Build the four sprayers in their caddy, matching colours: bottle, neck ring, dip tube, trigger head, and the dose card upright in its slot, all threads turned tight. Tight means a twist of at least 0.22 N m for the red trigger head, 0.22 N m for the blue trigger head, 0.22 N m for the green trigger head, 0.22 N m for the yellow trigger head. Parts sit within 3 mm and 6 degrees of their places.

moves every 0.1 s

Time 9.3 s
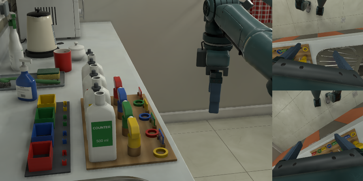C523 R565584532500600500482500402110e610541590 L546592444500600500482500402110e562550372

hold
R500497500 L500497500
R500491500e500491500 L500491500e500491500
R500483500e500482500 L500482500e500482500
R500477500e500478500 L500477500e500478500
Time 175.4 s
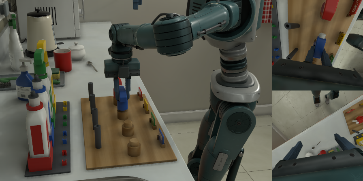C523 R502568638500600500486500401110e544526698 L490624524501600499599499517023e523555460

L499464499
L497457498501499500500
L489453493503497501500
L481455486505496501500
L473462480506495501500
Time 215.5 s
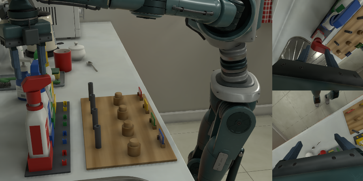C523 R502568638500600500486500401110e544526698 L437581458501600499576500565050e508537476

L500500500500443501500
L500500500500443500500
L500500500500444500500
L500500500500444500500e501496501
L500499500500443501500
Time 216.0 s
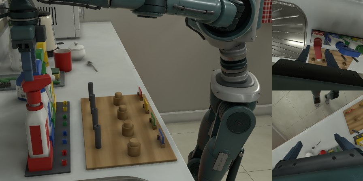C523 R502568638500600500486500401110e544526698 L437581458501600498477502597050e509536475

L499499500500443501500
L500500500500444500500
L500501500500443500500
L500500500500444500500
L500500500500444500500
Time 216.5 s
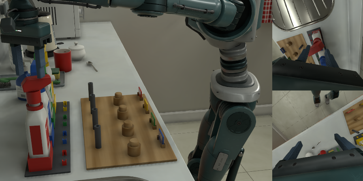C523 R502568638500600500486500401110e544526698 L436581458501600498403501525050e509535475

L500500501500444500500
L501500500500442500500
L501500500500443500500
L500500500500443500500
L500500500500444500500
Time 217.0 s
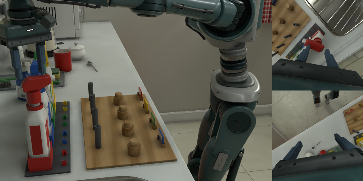C523 R502568638500600500486500401110e544526698 L437581458502600498433500426050e508535476

L500500500500443500500
L500502500500447500500e499497502
L500510500500467500500
L500517500500488500500
L500519500
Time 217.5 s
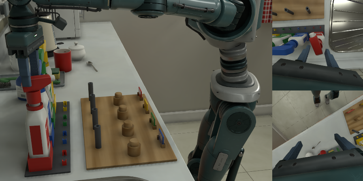C523 R502568638500600500486500401110e544526698 L437587458502600499489499401050e508536476

L500516499500500500460
L500509500500501500460
L500503500500501501460
L500500500500500501460
hold
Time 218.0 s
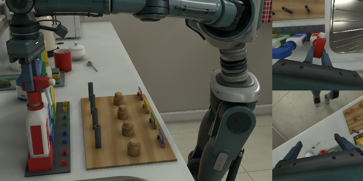C523 R502568638500600500486500401110e544526698 L437590458502600499489499401024e509538474

hold
L500500500
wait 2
L500500500500524500505
L500500500500548499500
L500501500500556499500
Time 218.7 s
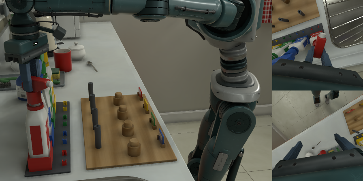C523 R502568638500600500486500401110e544526698 L437590458502600499455500411023e509538474

L500501500500557500500
L501501499500557500500
L500501499500555500500
L500501500500556500500
L500501500499557500500
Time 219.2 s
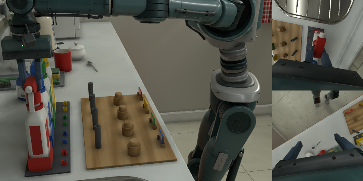C523 R502568638500600500486500401110e544526698 L437590458501600499400501499023e510539473

L500501500499556500500
L499501499500556500500
L499501499500556499500
L499501500499557500500e500498500
L500501500500556500500
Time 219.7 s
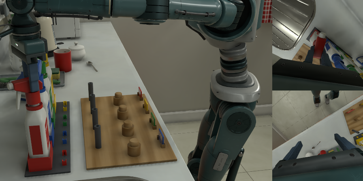C523 R502568638500600500486500401110e544526698 L437590458501600498452502588023e510539473

L500501499500556500500
L500501500500557500500
L500501500500556500500
L500501500500556500500
L499501500500554500500
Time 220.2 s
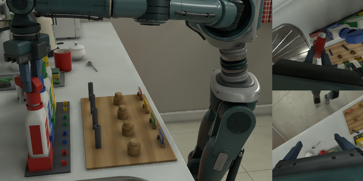C523 R502568638500600500486500401110e544526698 L437590458501600499555500584023e510540473

L499501500500547500500
L500501500500537500500
L500501500500531500500
L500501500500529500500
L500501500500527500500
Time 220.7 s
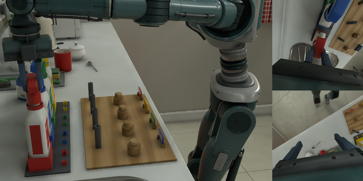C523 R502568638500600500486500401110e544526698 L437590458501600499596499527023e509541473

L499500500500525500500
L499500500500516500500
L500500500500507500505
hold
hold
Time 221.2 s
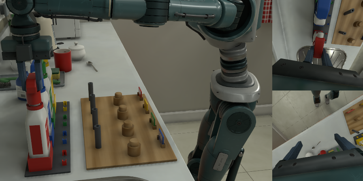C523 R502568638500600500486500401110e544526698 L437590458501600499600499504025e509541473

hold
hold
L500500500500501500519
hold
hold
hold
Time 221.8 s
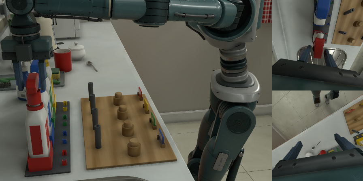C523 R502568638500600500486500401110e544526698 L437590458501600499600499504044e509541473

hold
hold
L500489500
L500477500500501500518
L503473501499502500500
L508475503499504500500e507486495
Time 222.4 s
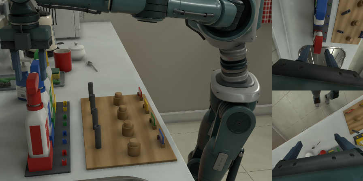C523 R502568638500600500486500401110e544526698 L437582458501600499600499502054e509538474

L519481506499508500500e521489480
L530489510498512500500e533495469
L540499512498516500500
L545507514498520500500
L545517515497525500500
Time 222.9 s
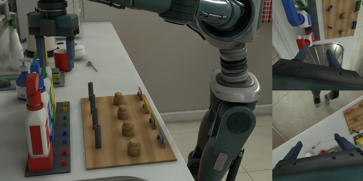C523 R502568638500600500486500401110e544526698 L454578464500600495597499476062e528537458

L543526514497528501500
L540532513497529501500
L538536513497530501500
L536538513497531502500
L536539512498530503500
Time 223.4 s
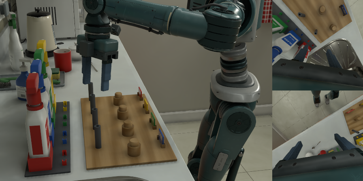C523 R502568638500600500486500401110e544526698 L476596472492599491569499427062e549550448

L536540512498529503500
L536540513498527503500
L535539513499524502500e539521499
L533536512500521502500e538517501
L527530511500516502500e531511502
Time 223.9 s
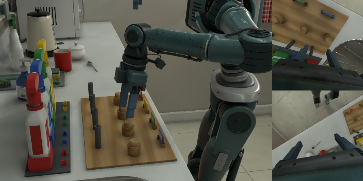C523 R502568638500600500486500401110e544526698 L496617479483598495525500403062e571561446

L521523507500510501500e522508503
L511512504e513503501
L504504502500501500500
hold
hold
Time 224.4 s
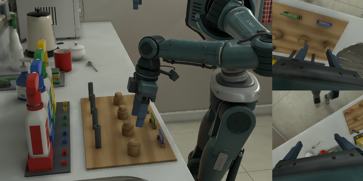C523 R502568638500600500486500401110e544526698 L502624482481598497516500401062e577563447

hold
hold
L500500499
hold
L500501499
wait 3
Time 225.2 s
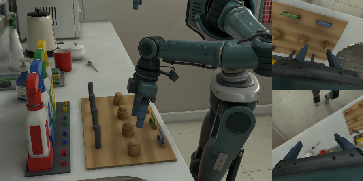C523 R502568638500600500486500401110e544526698 L502624481481598497516500401062e577563446

B497500500
B486497500
B472494501
B462491502
B463491501
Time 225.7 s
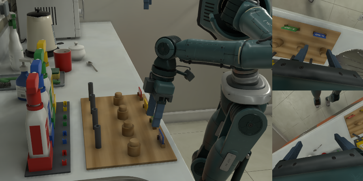C523 R516568639500600500487500401110e555526699 L516624482481598497517500401062e588563447

B473494500
L497501500
hold
hold
hold
